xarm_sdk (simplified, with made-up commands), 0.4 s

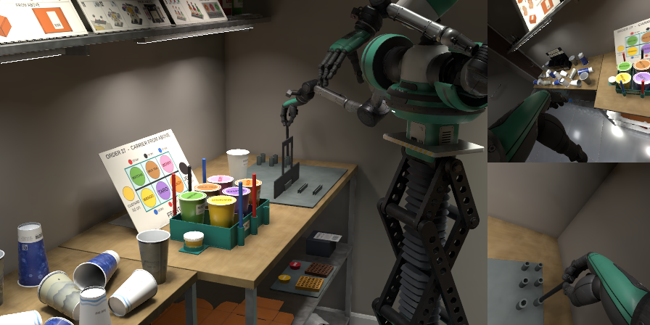R 97 -834 196, 4 -12 -99, 25 -96 13, 4, tips 16 44 121, 24 62 126, 6 63 126, -10 40 66, -21 39 59. L 412 179 530, 0 0 -100, -100 0 0, 96, tips 15 12 123, 21 -106 124, 4 -106 125, -13 -107 122, -28 -104 102. Base. Camera 1235 1631 754, -34 -90 -26, -94 35 -1
right.set_servo_cartesian([97.3, -833.5, 195.6, 172.8, -0.3, 14.7])
right.set_gripper_position(33)
right.move_thumb(15.8, 43.7, 120.9)
right.move_index(23.7, 61.7, 125.7)
right.move_middle(6.1, 63.2, 126.1)
right.move_ring(-9.9, 39.9, 65.9)
right.move_little(-21.1, 39.3, 59.2)
left.set_servo_cartesian([412.1, 178.5, 530.1, -180.0, 0.0, -90.0])
left.set_gripper_position(850)
left.move_thumb(15.1, 12.0, 123.1)
left.move_index(21.1, -105.7, 124.2)
left.move_middle(4.0, -106.2, 125.3)
left.move_ring(-12.5, -106.9, 121.5)
left.move_little(-28.1, -104.4, 102.2)
base.move(0.0, 0.0, 0.0)

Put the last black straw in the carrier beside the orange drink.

right.set_servo_cartesian([98.2, -832.1, 245.5, 172.8, -0.4, 14.7])
right.set_gripper_position(0)
right.move_thumb(15.6, 49.5, 118.6)
right.move_index(24.0, 59.8, 125.3)
right.move_middle(6.9, 60.0, 125.2)
right.move_ring(-10.0, 40.1, 65.6)
right.move_little(-21.1, 39.4, 58.6)
left.set_servo_cartesian([412.4, 178.5, 530.0, -180.0, 0.0, -90.0])
base.move(0.0, -0.2, 0.0)
